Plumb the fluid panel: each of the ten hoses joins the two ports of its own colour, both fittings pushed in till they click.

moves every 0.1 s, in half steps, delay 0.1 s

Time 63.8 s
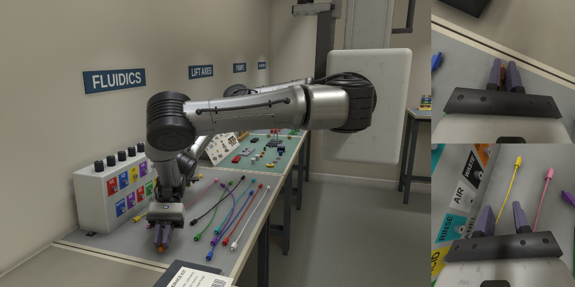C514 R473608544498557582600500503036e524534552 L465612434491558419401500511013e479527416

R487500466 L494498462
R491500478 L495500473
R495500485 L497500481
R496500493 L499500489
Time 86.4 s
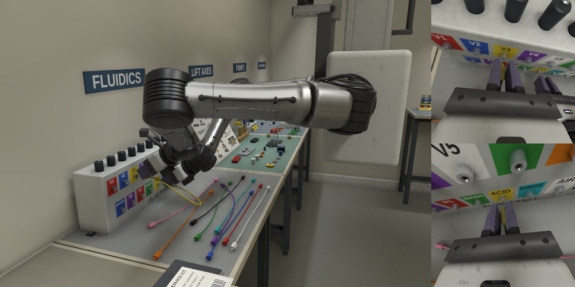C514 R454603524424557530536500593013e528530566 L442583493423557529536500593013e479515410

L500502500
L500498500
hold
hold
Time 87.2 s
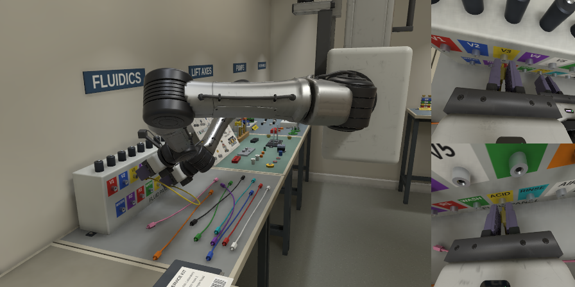C514 R453604525423557529536500593013e528531566 L441584494423557529536500593013e479515410

R480496510501502502500 L488500504
R478494514 L488500504500502500500
R469492518503500505500 L487500505
R464488523 L483500506
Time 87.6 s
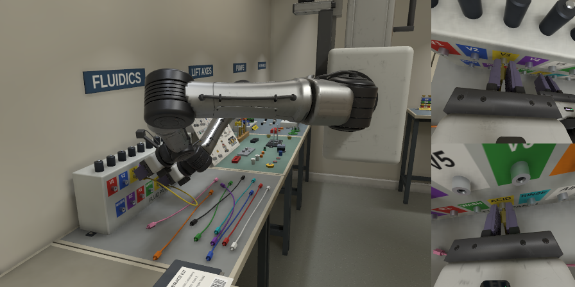C514 R451604526424558529536500593013e528531565 L440584494424557530536500593013e479515411

R459486525502500508500 L483500506
R457486526 L483500506
L481500507
R466490522504502507500 L475496508501500502500
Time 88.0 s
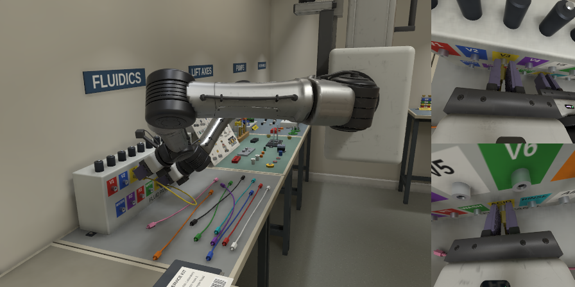C514 R450604526424558528535501594013e528531565 L439584494424557530536500593013e479515411

R472494516503502505500 L464494509502500504500
R479496511502502504500 L458490510503500505500
R484500508 L454486510504498507500
R485500505501502502500 L454486510
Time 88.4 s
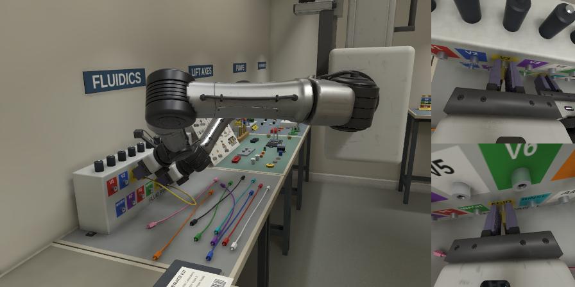C514 R450604526424558529536501593013e528531565 L438584495424558531537499593013e479515411

R488500506
R493502504 L471490506502498508500
R498502501 L486494503501498506500
R504502500 L499498498500498504500
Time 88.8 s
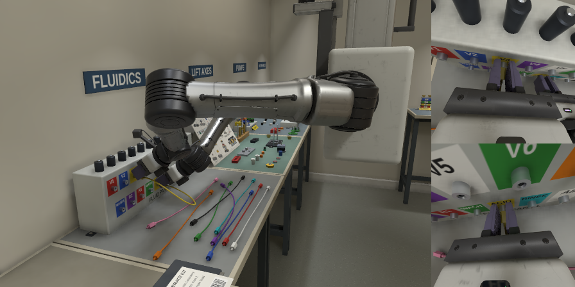C514 R450604526423557530536501593013e528532565 L438584495424558530536499593013e479515411

R510502497 L509500495
R512502496 L512500496501500502500
hold
hold
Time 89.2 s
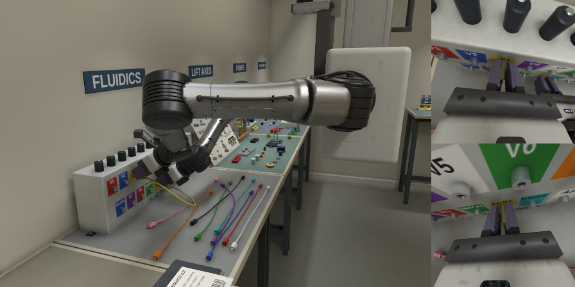C514 R450604526423557530536501593013e528532566 L438584495423557530536500593013e479516411

R505502497 L505502497
hold
hold
hold
R502502499500500500500 L502500499
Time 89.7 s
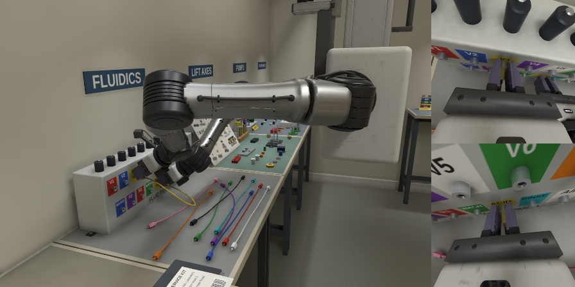C514 R450604526423557530536501593013e528532565 L438584495423557530536499593013e479516411

hold
hold
hold
R502502499500500500510 L502502499500500500510
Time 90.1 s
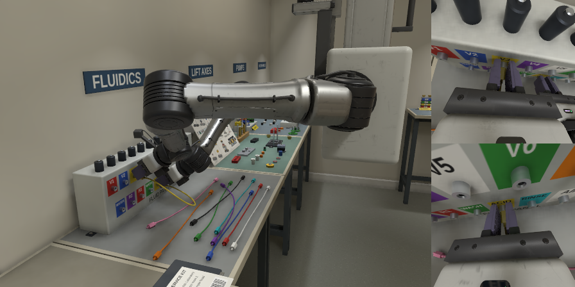C514 R450604526423557530536501593013e528532565 L438584495424557530536500593013e479516411

R502502499500500500509 L502502499500500500509
hold
hold
R502500499
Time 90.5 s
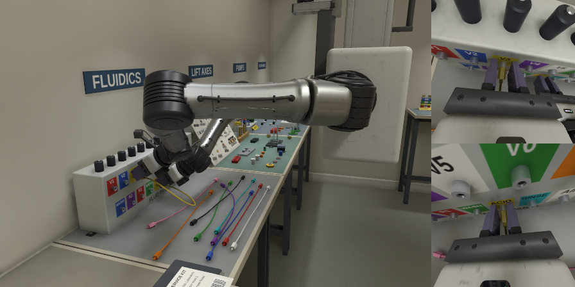C514 R450604526423557530536501593021e528532565 L438584495424557530536499593023e479516411

hold
R504494500 L505494497
R529478492499500498500 L531478486500498500500
R555458485499502498500 L559464470500494500500
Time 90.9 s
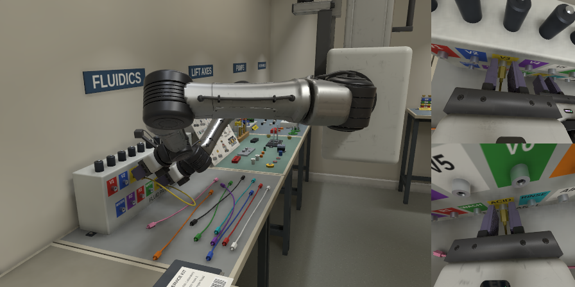C514 R451604526423557530537501593022e528532566 L439584494424557530536500593022e479516411

R571442490499508498500 L582464449500482500500
R577440506502516499500 L591474431500470500500
R572448522502522499500 L590490421499456498500e503500487
R567462535500528500500 L582500418499446498500e499508507
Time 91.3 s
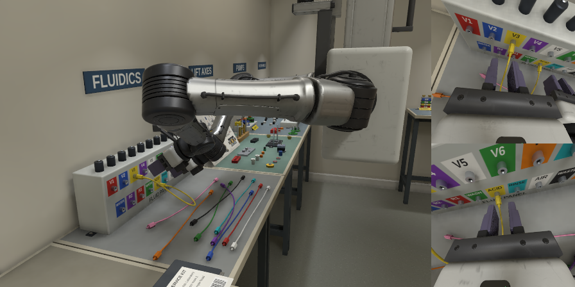C514 R466592525426557535543500590022e530524571 L456577483420557518522499598022e480513404

R562476542500530500500 L573500422498440501500e496518518
R559488546500530500500 L566496431498438501500
R559498546500530500500e515496524 L559496436500438500500e496518527
R559502546500530500514e514502522 L558496441500440500514e496502536
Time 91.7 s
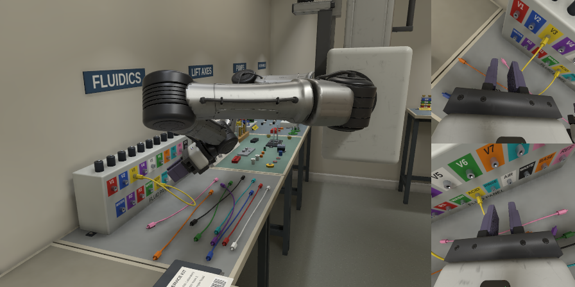C514 R478588534434558549560501580022e533521577 L470577468420558485481499598022e480515405

R559506544502530499500 L555500445497440499500e495482543
R559510544502530499500 L555506449499440498500e498468553
R559516542500530500500 L554518452498438501500e497476551
R558520540500530500500 L556532456498438501500e497494547
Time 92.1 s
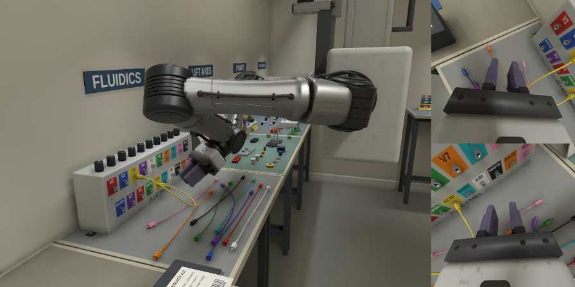C514 R490589543446557562575500566029e536523582 L482577457433558454443499582025e479513413

R559532537500532500500 L556558460500440500500e498510548
R558538534500530500500 L557580462500442500500e499520555
R549546526502526499500 L549590468500450500500e500540549
R538548521502520499500 L540590477499460498500e498556532
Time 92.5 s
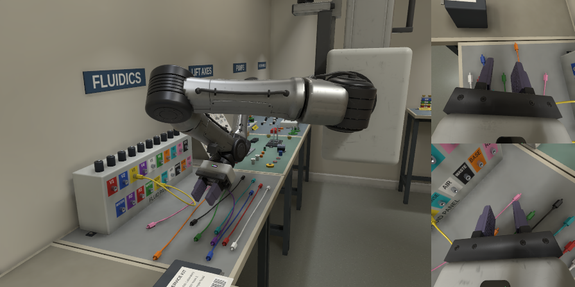C514 R502596550460558571588501548036e539530586 L493590449457557430415499552036e479514423

R524552512500514500500 L527582486499474498500e500564513
R517548507500508500500 L518568491500484500500e503558510
R508540503500504500500 L509550495
R503530501 L504534498
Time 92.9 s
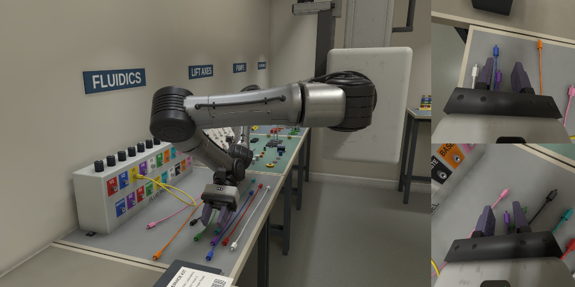C514 R507606553467557575592500540036e541538586 L498606446469557424407500537036e479526428

R500518500 L500518500
hold
L498500501500498500500
hold
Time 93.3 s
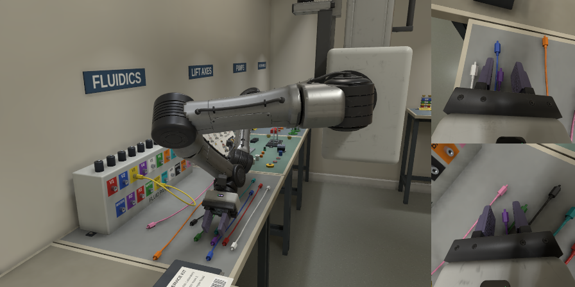C514 R507609553467557575592500540036e541540586 L498609446470557424407500537036e479529429

hold
R499506503500502500486 L501506502500498500486
R497514504500504500500 L502516504
R497522504 L502522504501498497500
